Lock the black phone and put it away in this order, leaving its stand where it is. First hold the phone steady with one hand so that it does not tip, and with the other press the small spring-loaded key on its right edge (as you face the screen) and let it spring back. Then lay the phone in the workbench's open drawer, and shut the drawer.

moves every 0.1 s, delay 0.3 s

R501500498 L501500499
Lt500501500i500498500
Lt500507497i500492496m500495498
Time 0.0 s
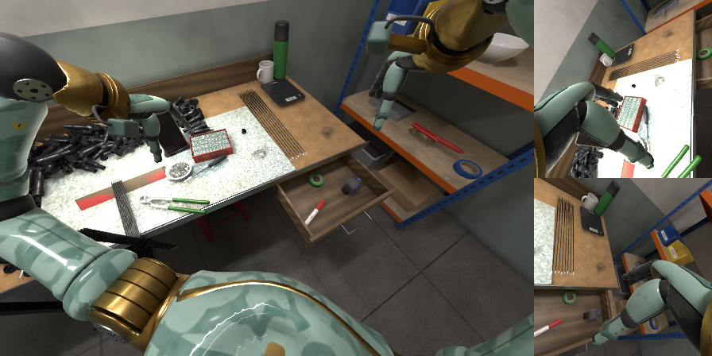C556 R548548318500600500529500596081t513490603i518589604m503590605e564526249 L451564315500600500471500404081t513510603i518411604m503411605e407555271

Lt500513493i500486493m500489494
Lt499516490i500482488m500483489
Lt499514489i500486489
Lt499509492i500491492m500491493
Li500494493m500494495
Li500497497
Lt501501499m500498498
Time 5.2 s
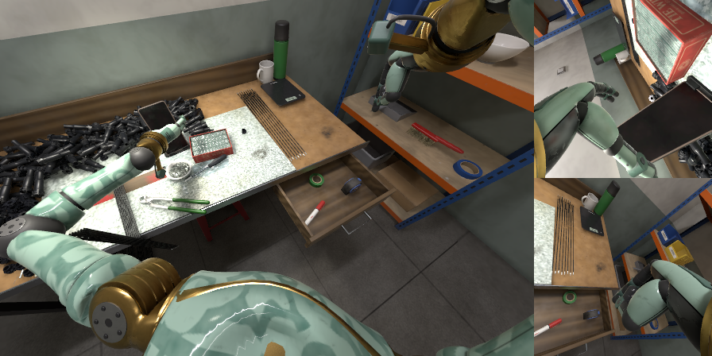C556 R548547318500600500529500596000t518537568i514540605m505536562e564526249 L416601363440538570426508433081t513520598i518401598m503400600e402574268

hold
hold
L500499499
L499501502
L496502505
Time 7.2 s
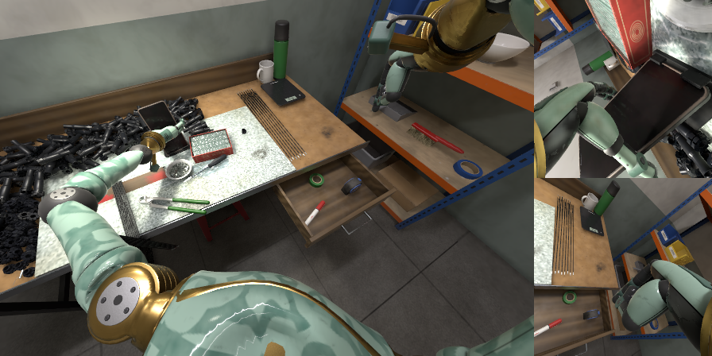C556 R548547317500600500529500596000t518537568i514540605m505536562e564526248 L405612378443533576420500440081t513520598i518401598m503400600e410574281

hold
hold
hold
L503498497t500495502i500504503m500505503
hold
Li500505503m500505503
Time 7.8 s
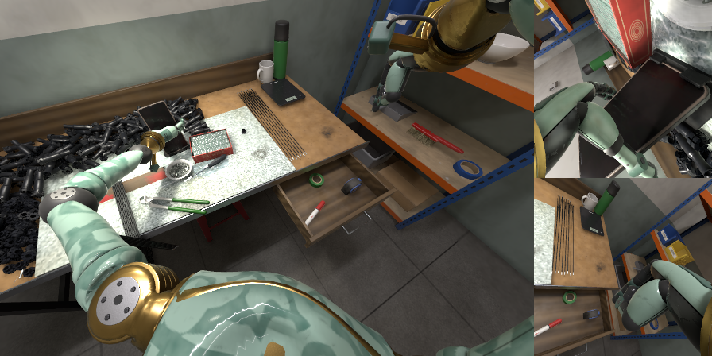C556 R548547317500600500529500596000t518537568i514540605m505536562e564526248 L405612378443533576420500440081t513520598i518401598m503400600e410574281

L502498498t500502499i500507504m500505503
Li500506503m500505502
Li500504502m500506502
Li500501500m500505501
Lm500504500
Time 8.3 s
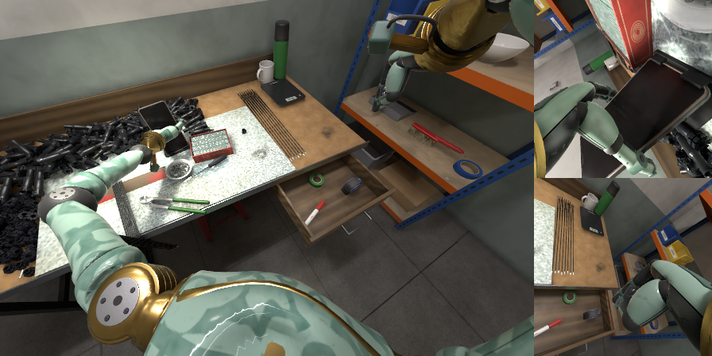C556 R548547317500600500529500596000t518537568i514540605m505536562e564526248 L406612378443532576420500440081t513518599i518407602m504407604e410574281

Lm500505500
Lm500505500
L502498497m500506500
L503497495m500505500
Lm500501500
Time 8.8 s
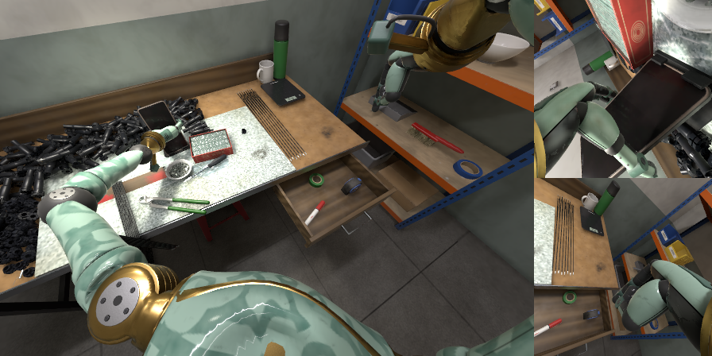C556 R548547317500600500529500596000t518537568i514540605m505536562e564526248 L405612378443533576420500440081t513520599i518408603m504415605e410574281

Lt500493503i500504502m500502501
Lt500486505i500508503m500504501
Lt500482505i500512503m500506500
L502497498t500486504m500507500
R500502499499501501500 L502493499t500488503
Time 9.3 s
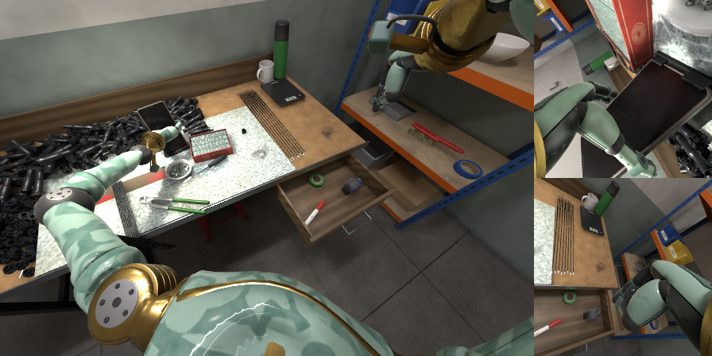C556 R548547317500600500529500596000t518537568i514540605m505536562e564526248 L406611377443532575420500440081t513517600i518409603m504419605e409574280

R499504500498503503500 L501488501m500509499
R499507501497506506500 L499483502
R498510502495508508500 L500479501
R497512503494510510500 L503475497
R496513503493511511500 L507472492t497489502m500507500
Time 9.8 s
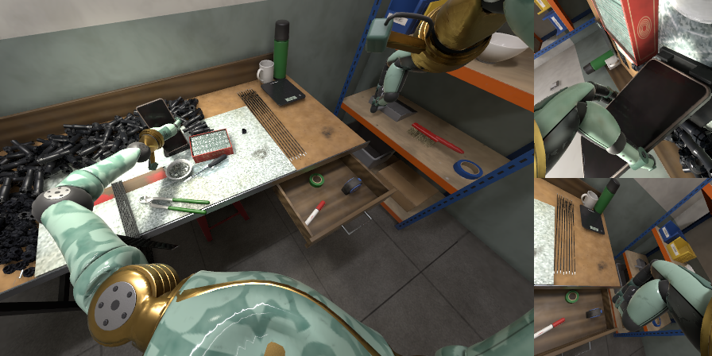C556 R547548318497600498532503595000t518537568i514540605m505536562e564527249 L406609378443533575420500440081t514513602i518411604m504419605e410572280

R496514503492512512500 L512470486501501500500
R496514503493512512500 L517471482501502501500
R496514503493511512500 L528481479500506500500
R496515503493511512500 L539492477500511500500t496491502i499511503m500508501e494496488
R495515503492512512500 L546499477500513500500e494503491
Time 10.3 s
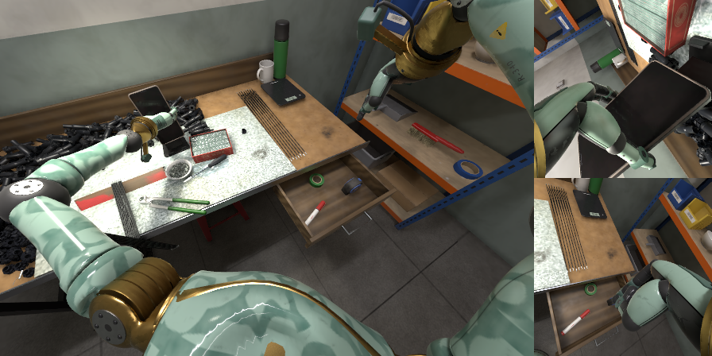C556 R544555320475596487547523585000t518537568i514540605m505536562e561530255 L409596375444532576419500441081t515512602i518411603m504419605e409563278

R495515503492512512500 L548501478500514500500
R496515503492512512500 L547501478500515500500
R496516502493512512500 L547501477500515500500
R495516501493512511500 L548501477500514500500
R496515501492512511500 L548501477501514500500
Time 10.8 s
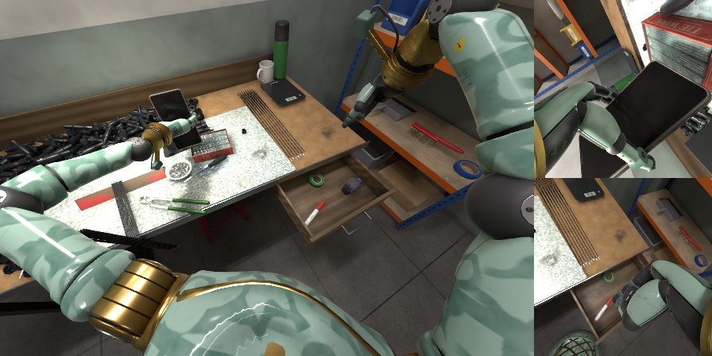C556 R541562323451585482556547568000t518537568i514540605m505536562e557537263 L431594365461533586409500459081t513513602i518411604m504419605e406558271

R495516501492512512500 L548501478501515500500
R494517501493512512500 L547502479500515500500
R495516500493512512500 L548502478500515500500e506504513
R496516500492512512500 L548501478500515499500e508503515
R495516500492512512500 L547500478500515499500e513499518
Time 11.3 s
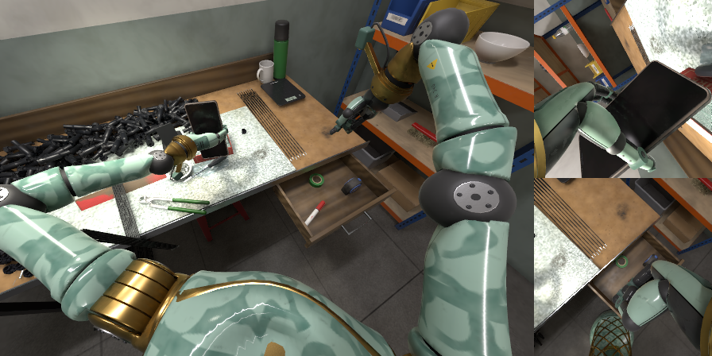C556 R537570327429569484556568546000t518537568i514540605m505536562e554545269 L457595354484532593401500483081t513513602i518411604m504419606e407558272

R494516500492512512500 L547501479500515499500
R495515500493512512500 L543501480500514499500t497491502
R495515500493512512500 L537501483500512500500
R494516499492512512500 L527500487500508500500
R494516499492512512500 L517499491500505499500
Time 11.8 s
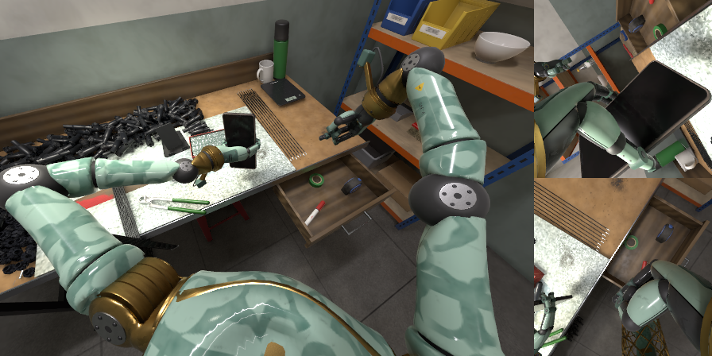C556 R533578330413549493547586522000t518537568i514540605m505536562e556551272 L483597344509533594400500509081t513513602i518411604m504419606e412557280

R494515499493512512500 L508499495501503499500
R493515499493512511500
R490514500493511510500e507518502 L501499498500501500500
R486512502494510510500
R479508503496507506500
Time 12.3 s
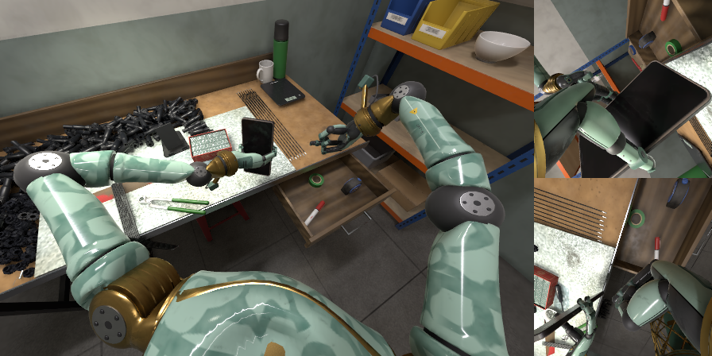C556 R529585332404528509528596500000t518537567i514540605m505536562e565556271 L493598339519532593402500520081t513514602i518411604m504419606e417556286

R473503503
R475501501500500501500
R483500500
R493499498
R499500497
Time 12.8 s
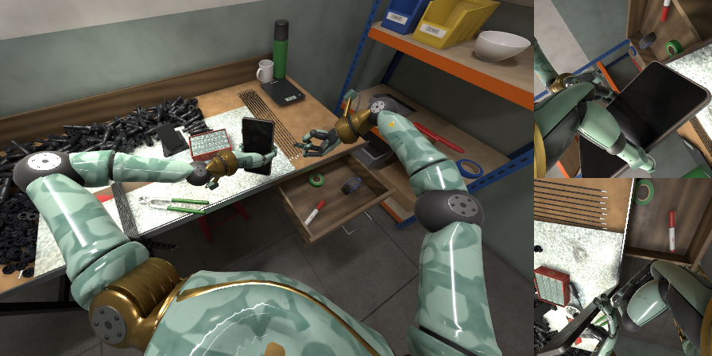C556 R518589335403518518517598490000t518537567i514540605m505536562e565561272 L493597339520532593402500521081t513514602i518411604m504419606e417556285

hold
hold
R500500496
hold
L500499499
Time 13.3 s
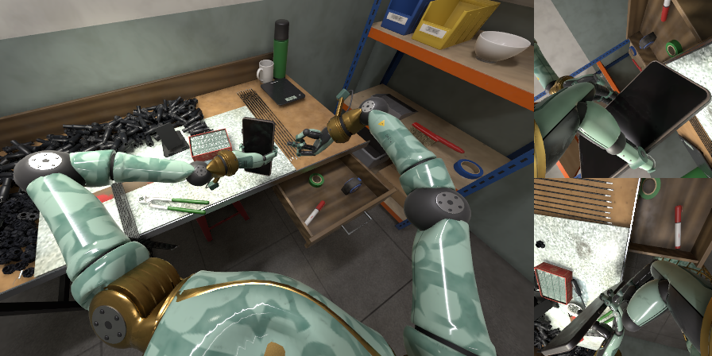C556 R515589336403517518516598490000t518537567i514540605m505536562e562562273 L493597339520532593402500521081t513514602i518411604m504419606e417555286

L499499500
hold
hold
Lt498492501i499512503m501509500
hold
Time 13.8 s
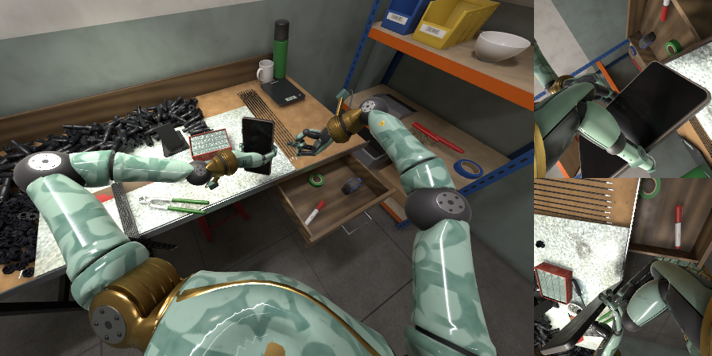C556 R515589336403517518516598490000t518537567i514540605m505536562e562562273 L493597340520532593402500521081t513514602i518411604m504419606e417556285

R498500496501501499500
R494500496502502499500
R491500496503503499500
R487500497503503498500
R487500497503503498500
R490500498
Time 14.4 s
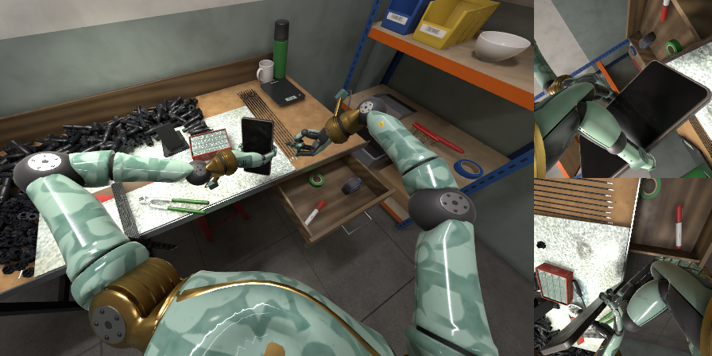C556 R514589336404518520517598491000t518537567i514540605m505536562e563561273 L493597340520532593402500521081t514513602i518411604m504419606e417556285

R493499499
R494500499
R495500498
R496500498501500500500
R497500498
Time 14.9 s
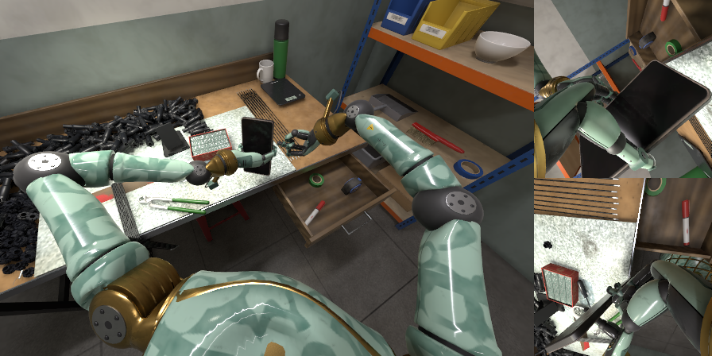C556 R508589336405520524519598494000t518537567i514540605m505536562e563559273 L493597340520532593402500521081t514513602i518411604m504419606e417556285

hold
hold
hold
R502500497
R506500496
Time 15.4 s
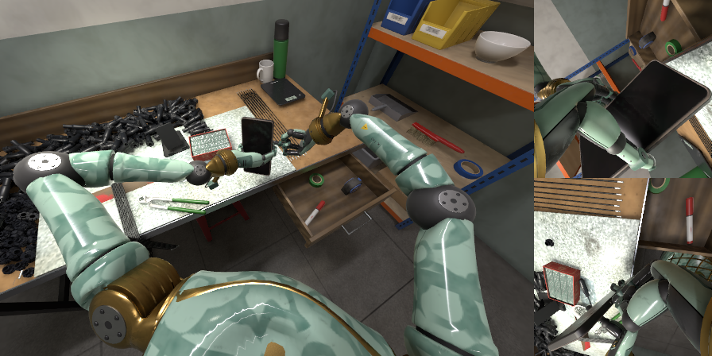C556 R506589337405520524519598494000t518537567i514540604m505536562e561560273 L493597340520532593402500521081t514513602i518411604m504419606e417556285

R512499494
R518499492
R520500492
R516500494
R509500495
R504500496
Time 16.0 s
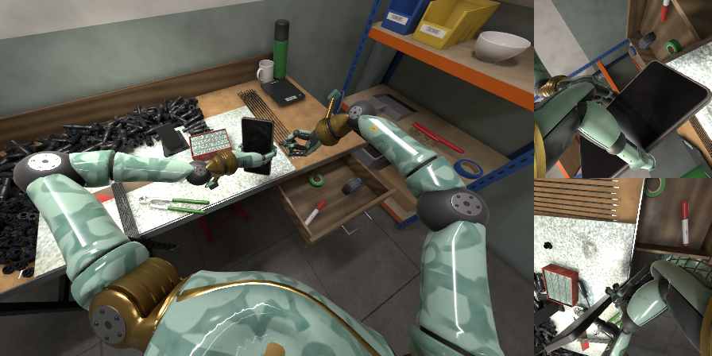C556 R510589335405519525519598495000t518537567i514540604m505536562e566559272 L493597340520532593402500521081t514513602i518411604m504419606e417556285

hold
hold
hold
hold
hold
R501500496
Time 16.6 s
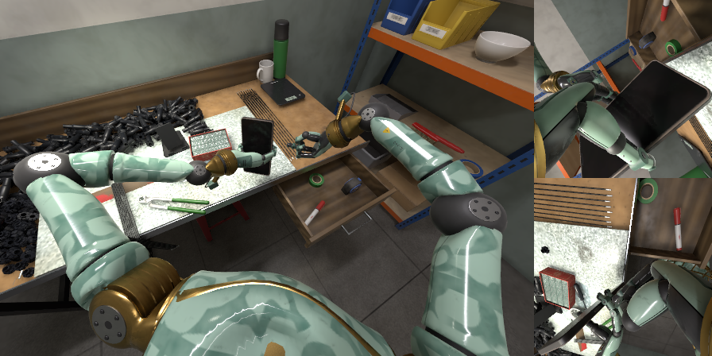C556 R515589334405520524519598495000t518537567i514540604m505536562e569559270 L493597340520532593402500521081t514513602i518411604m504419606e417556285

R501500495
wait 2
R500499498
R497500499
R494500500
R490500502
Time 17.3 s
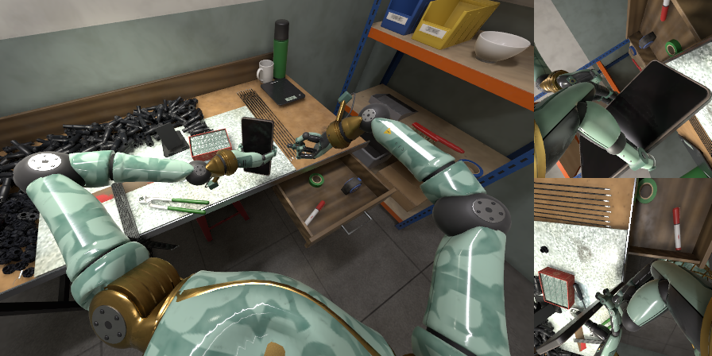C556 R515589334405520524519598495000t518537567i514540604m505536562e569559270 L493597340520532593402500521081t514513602i518411604m504419606e417556285

R487500503
R488500502 Lt496492502i500512503
R491500500
R496500499
hold
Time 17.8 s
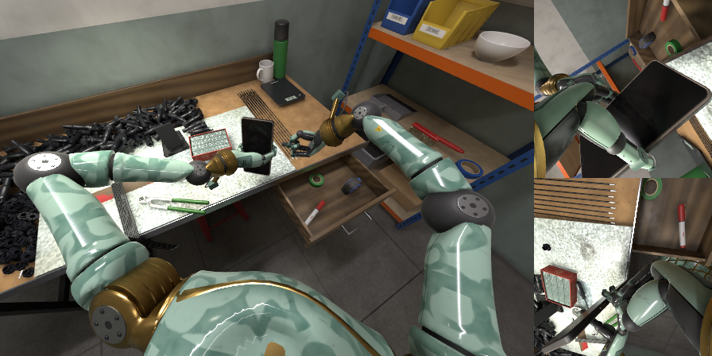C556 R511589336405520524519598494000t518537567i514540604m505536562e565560272 L493597340520532593402500521081t514513602i518411604m504419606e417556285

hold
R500500498
R498500498
R496499498 Lt499490502m499507501
R495499498
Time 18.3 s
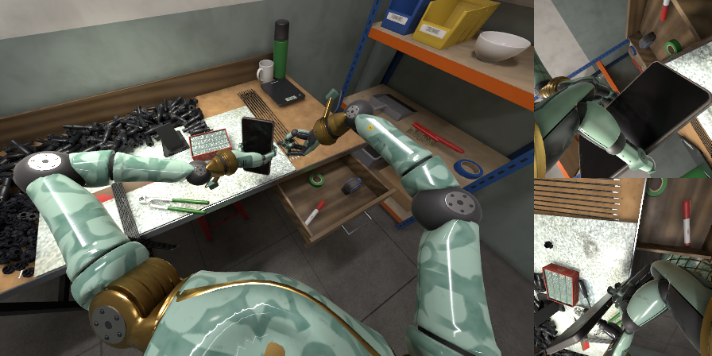C556 R508589336405519524519598494000t518537567i514540604m505536562e563560273 L493597340520532593402500521081t512514601i519412604m505420606e417556285

R496500498
R497500498
hold
hold
hold
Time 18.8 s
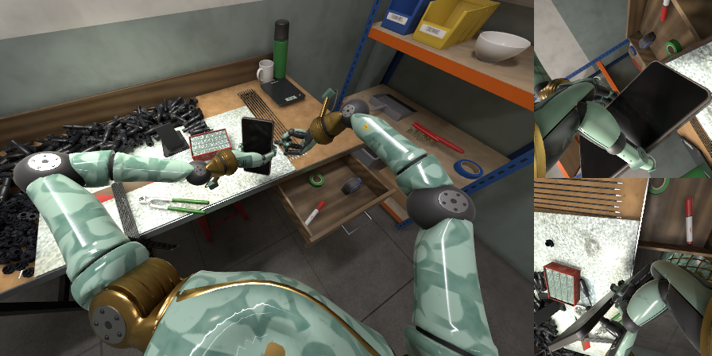C556 R506589337405520524519598494000t518537567i514540604m505536562e561560273 L493597340520532593402500521081t513513602i519412604m504419606e417556285

R501500497
R504500496
R509500495
R517500494
R521500492
R518499493
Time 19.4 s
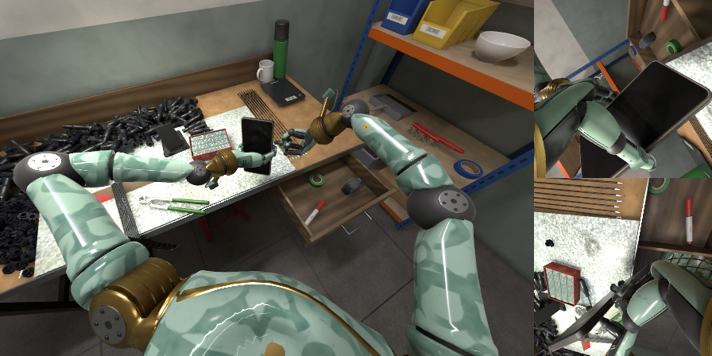C556 R507589337405519524519598494000t518537568i514540604m505536562e561560273 L493597340520532593402500521081t514513602i519412604m504419606e417556285

R512499494
R506500496 Li498512503m501508500
hold
hold
hold
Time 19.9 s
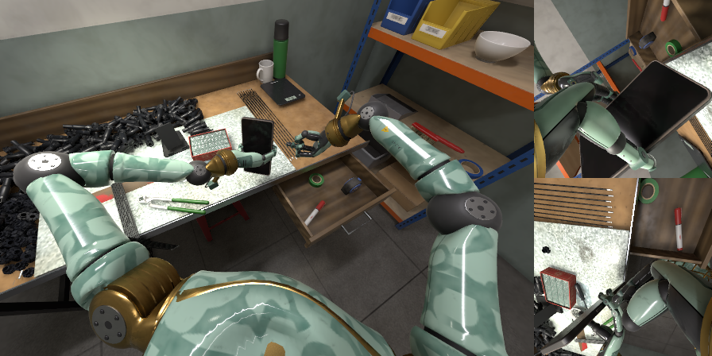C556 R515589335405519525519598495000t518537567i514540604m505536562e568560271 L493597340520532593402500521081t514513602i519412604m504419606e417556286

R496500498
R490500500
R485501501
R484501501
R488501501
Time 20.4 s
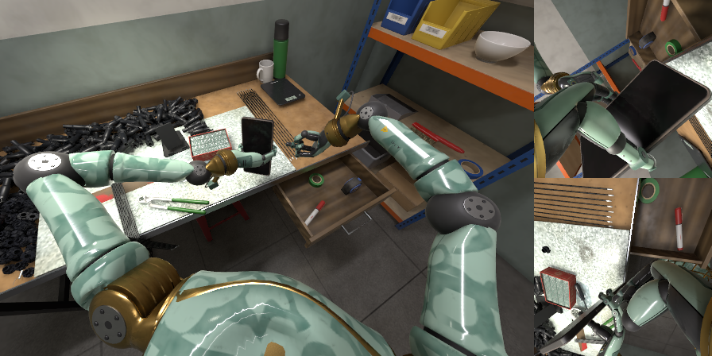C556 R514589335405520524519598494000t518537567i514540604m505536562e568560271 L493597340520532593402500521081t514513602i518411604m504419606e417556285

R492501499
R494500499
R495500498 Lt496491502i500513503
R495500498
R495500498
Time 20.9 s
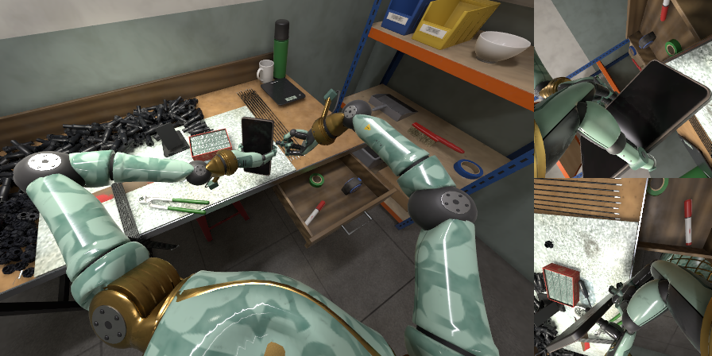C556 R507589337405520524519598494000t518537567i514540604m505536562e562560273 L493597340520532593402500521081t514513602i518411604m504419606e417556285

hold
hold
hold
R504500496
R509500495
R517500493i500501500
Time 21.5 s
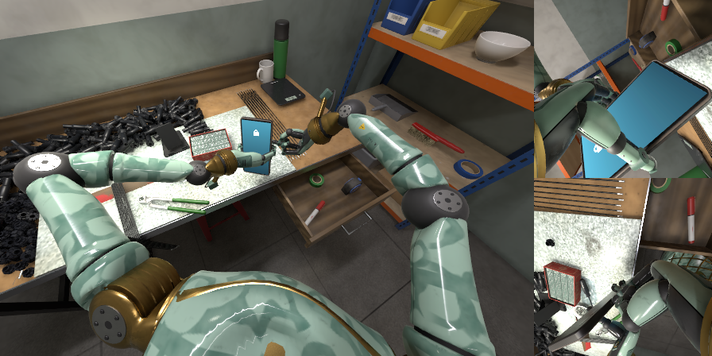C556 R505589337405520525519598494000t518537567i515540604m505536562e560560274 L492597340520532593402501520081t514515601i518413604m504420606e417556285

R522499492
R520499493
R514499494
hold
R502500497
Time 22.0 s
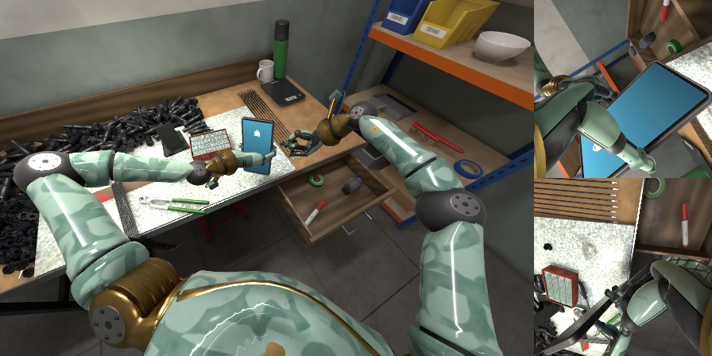C556 R511589336405519525519598495000t518537567i515540604m505536562e566560272 L493597340520532593402500521081t513514602i519413604m505420606e417556285

hold
hold
R506500496501499499500 L503500497498498500500
R512499494502498497500 L506502496496497499500
R522499490504497495500 L511504495494496499500t498490502
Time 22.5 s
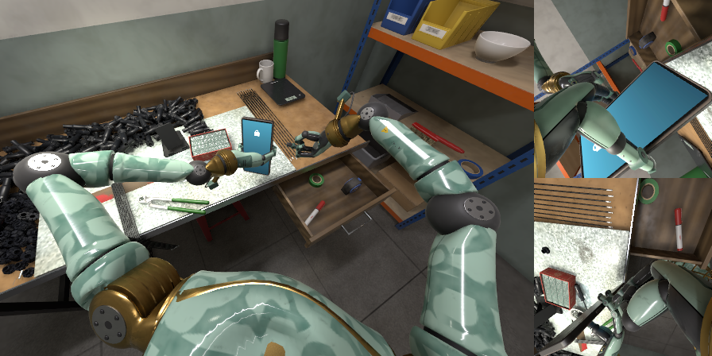C556 R515589335405520524519598494000t518537567i514541604m505536562e568560271 L493597340520532593402500521081t513514602i519413604m505420606e417556285

R532499486505495493500 L515505494491494498500
R541499484507493491500e519492486 L519507492487492497500
R547499482508493490500e522493483 L522509491485491496500
R548499481508492489500 L522509491485490496500
R548499481508492489500 L522508492485490497500e531495512
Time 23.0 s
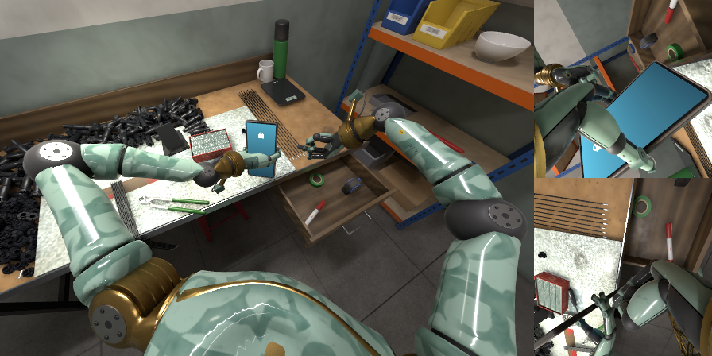C556 R524589332406525521526597501000t518537567i514541604m505536562e574559267 L497600338514541590401504514081t513514602i519413604m505420606e423552289

R547499481508492488500 L521508493485490497500e530496509
R545501482508492488500 L521507492485490496500
R538504483509491488500 L521506492485491496500
R528507485509491487500 L521506493485491496500
R518511487510491487500 L520507493485490496500
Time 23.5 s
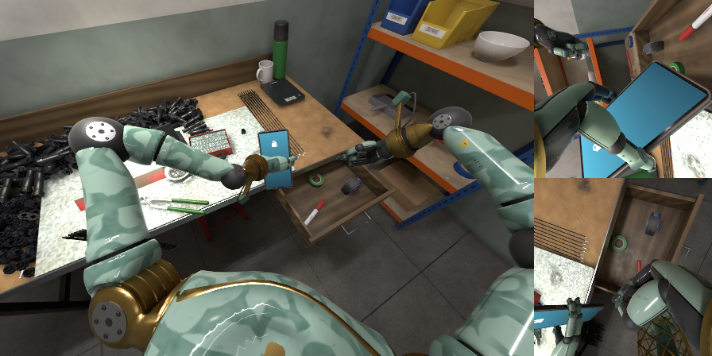C556 R550589322410541513543588520000t518537567i514541604m505536562e586556255 L507606335501564576401511492081t513514602i519412604m505419606e438547295

R510514489510491487500 L520508493485490496500
R507515490509491487500 L520509493486490496500
R506515490509491487500 L519510493485491496500
R506515489509491487500 L519510494485491496500e522508503
R506515489509491488500 L519510494485490496500
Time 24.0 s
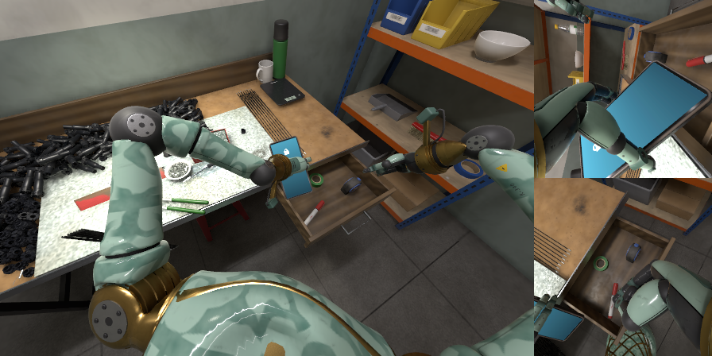C556 R564594315420560508557570543000t518537568i514541604m505536562e593558245 L519611331494584554405513470081t513514602i519412604m505419606e454544297

R507515489509491488500 L519512494485490496500
R507515489510492487500 L520514493486491496500t499491502i498512503m499508500
R506516489510492487500 L519515493486490496500
R506516489509491488500 L518516494485490496500
R506516489509491488500 L517517494486491496500
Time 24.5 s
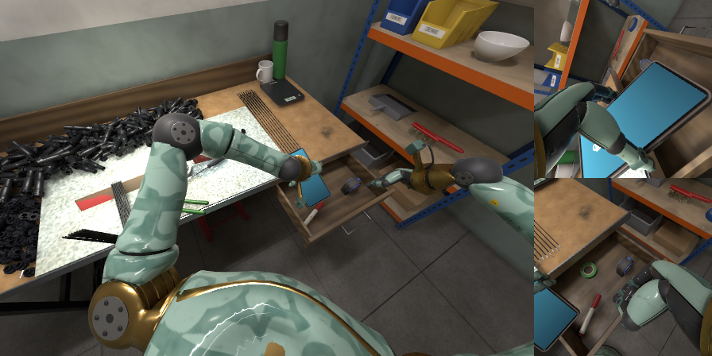C556 R569604310435576507562547564000t518537568i514541604m505536562e597561236 L530618327492596527414507450081t513514602i519412604m505419606e466548297

R506515489509491487500 L515519495488492496500
R506515489509491487500 L508526497492495497500
R506516489509491487500 L501533499
R505516489510491488500 L497536501
R506516489510491488500 L496535502
